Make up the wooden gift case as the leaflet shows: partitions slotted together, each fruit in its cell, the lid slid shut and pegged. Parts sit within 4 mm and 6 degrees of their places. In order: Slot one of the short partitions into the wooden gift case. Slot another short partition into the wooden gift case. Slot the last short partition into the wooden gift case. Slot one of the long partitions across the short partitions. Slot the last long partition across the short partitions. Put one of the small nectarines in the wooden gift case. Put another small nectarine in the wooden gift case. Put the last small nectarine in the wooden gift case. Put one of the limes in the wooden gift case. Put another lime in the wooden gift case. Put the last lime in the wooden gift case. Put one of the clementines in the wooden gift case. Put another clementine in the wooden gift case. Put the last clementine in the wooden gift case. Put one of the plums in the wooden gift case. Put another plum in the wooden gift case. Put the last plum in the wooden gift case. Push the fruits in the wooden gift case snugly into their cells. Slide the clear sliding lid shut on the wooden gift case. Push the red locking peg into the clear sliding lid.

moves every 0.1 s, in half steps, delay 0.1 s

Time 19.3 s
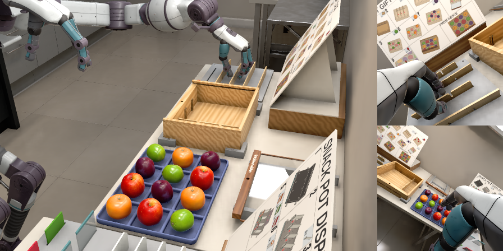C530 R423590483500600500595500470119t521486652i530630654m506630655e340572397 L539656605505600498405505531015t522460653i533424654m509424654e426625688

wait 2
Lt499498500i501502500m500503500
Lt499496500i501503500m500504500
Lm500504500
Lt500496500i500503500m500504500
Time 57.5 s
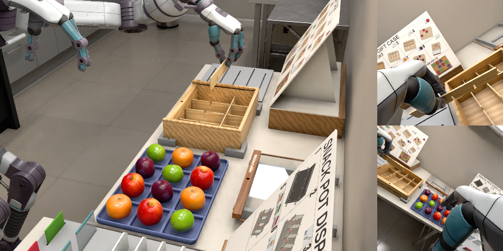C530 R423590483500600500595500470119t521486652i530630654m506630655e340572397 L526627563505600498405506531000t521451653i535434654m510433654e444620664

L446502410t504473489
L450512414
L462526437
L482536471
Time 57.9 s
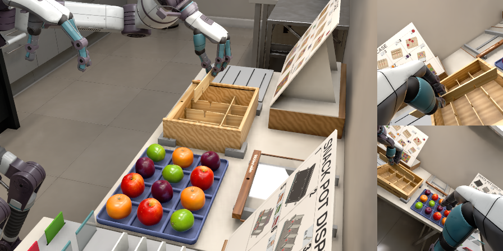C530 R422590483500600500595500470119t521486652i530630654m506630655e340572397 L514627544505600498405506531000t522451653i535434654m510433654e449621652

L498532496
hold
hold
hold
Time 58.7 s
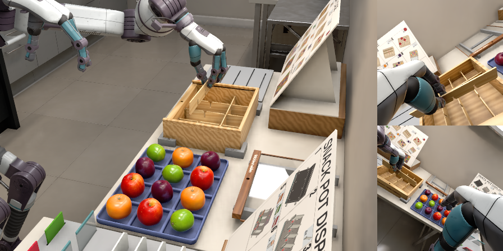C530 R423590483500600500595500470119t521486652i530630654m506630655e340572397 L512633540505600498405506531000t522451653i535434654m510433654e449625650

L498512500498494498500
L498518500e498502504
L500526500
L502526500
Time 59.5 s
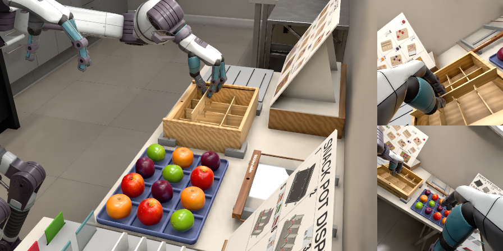C530 R423590483500600500595500470119t521486652i530630654m506630655e340572397 L512642540506600497404507527000t522451653i535434654m510433654e447628652

L498512500
L500526500502500498500
L500536500
L500538500t505473488
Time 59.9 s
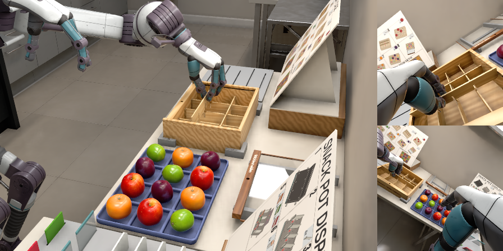C530 R423590483500600500595500470119t521486652i530630654m506630655e340572397 L512645540507600498404508527000t522451653i535434654m510433654e447630652

L500540500
L500538500
L500536500e493510508
L500530500
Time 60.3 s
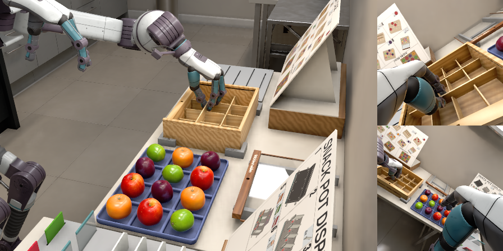C530 R423590483500600500595500470119t521486652i530630654m506630655e340572397 L512653540507600498404508527000t522451653i535434655m510433654e445634653

L500516500
L498506500
hold
hold
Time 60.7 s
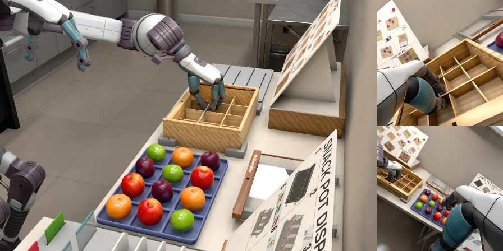C530 R423590483500600500595500470119t521486652i530630654m506630655e340572397 L511656540507600498404508527000t522450653i535434655m510433654e444635654

hold
Ri499500500m500492500
Ri496500500m500468494
Ri493500499m501438471
Ri493500499m502436445
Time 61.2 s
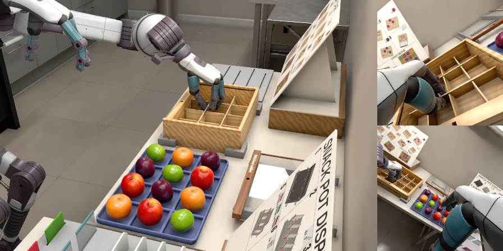C530 R423590483500600500595500470117t521486652i529629654m506619654e340572397 L511656540508600498404508527000t522450653i535434655m510433654e444635654

hold
hold
Rm501497491
Rm501499493
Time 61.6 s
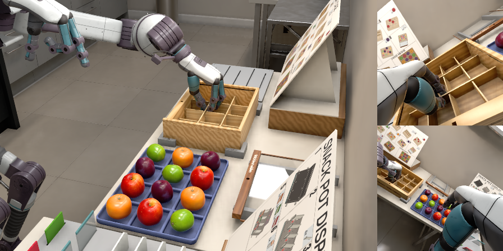C530 R423590483500600500595500470086t521486652i522629653m508555600e340572397 L511656540508600498404508527000t522450653i535434655m510433654e444635654

hold
hold
R515512489500492500500t500503501i500490502 Lt503484494i497508497m498508496
R532528476500484500500t500506501i500487502 L500500500t500497499i500501499m500502499
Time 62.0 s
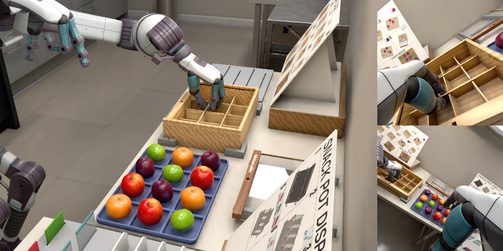C530 R423590483500600500595500470086t521486652i522629653m509554593e340572397 L511656540508600498404508527000t522450653i535434655m510433654e444635654

R549544461500474500500t500509501i500485501 L500482498t500501500i500499500m500499500
R561554452500468500500t500510500i500488500 L500456498
R568558446502464498500t500510500i500490500e473546486 L500424500i500499500m500499500
R568560446502462498500t500511500e473542488 L499408508500502500500t500500499m500499500
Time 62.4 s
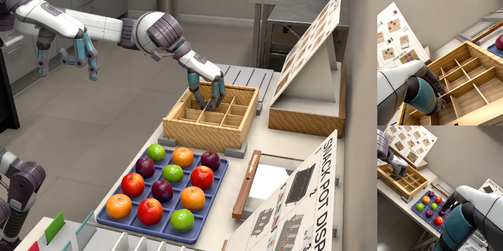C530 R432598476499600499599500487068t522496653i522612654m509554593e336580394 L511652540507600498404508527001t522453653i535432655m510431654e445633654

R568560446502462498500t500511500i500494500 L499416538500512502500t500503500i500496500m500496500
R568560446500464498500t500511500i500494500 L499436574502524502500t500508500i500491500m500492500e479462569
R569562451500464498500t500503500i500496500 L501462600502532502500i499493500m499494500e461468596
R569564453500464498500t500514500i501485499m500500497 L500478612502534504500t500504500i499496500e451476603
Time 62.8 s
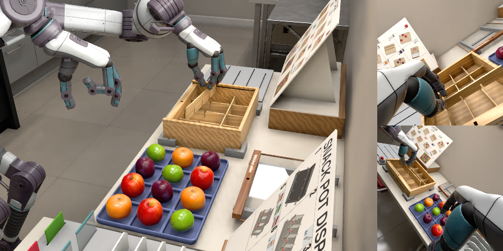C530 R446611464499600500599501514050t522509653i522604654m509554593e334588393 L511635547507600498407507535008t522456653i535428655m510427654e445625659

R565572450500464498500t500502500i500499500m500500499 L498490614502536504500e445482601
R561578452500468498500t500502500i499500500 L498488614502538504500
R547586463502476498500t500498500i499507500m500500502 L498488614502538504500
R532586476500484498500m500500501 L500488614502536504500
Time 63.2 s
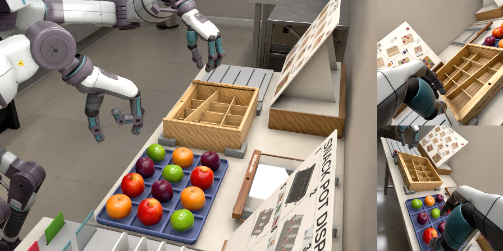C530 R460625455499600500592501539041t522515653i522598654m509554592e338596394 L511631571505600498419505558016t522460653i534424655m509424654e434621680

R515570489500492500500i500502500 L500488614502536504500
R504548496e498512500 L498488614502538506500
R500524500 L498488612502536506500
R500508500 L499490606502534504500e465478538
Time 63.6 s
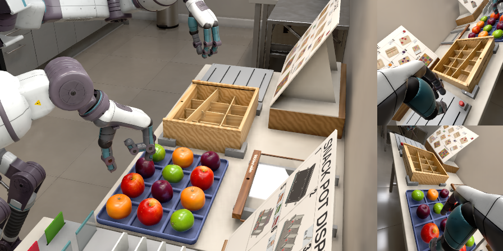C530 R465640452499600500589500546043t522514653i521602654m509554593e339602394 L510628594502600499438502578016t522460653i534424655m509424654e423617694

L500492582502526502500
L500496556502518502500
L500500528502510504500
L501500510
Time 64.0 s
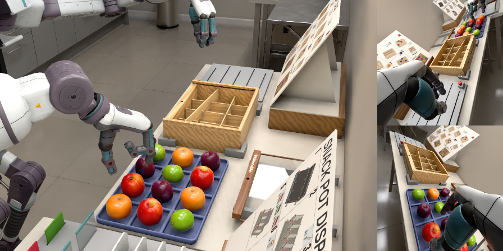C530 R465641452500600500589500546043t522514653i521602654m509554593e339602394 L510627612501600499454501589015t522460653i534424655m509424654e417614700

hold
hold
R498514500
R498530500
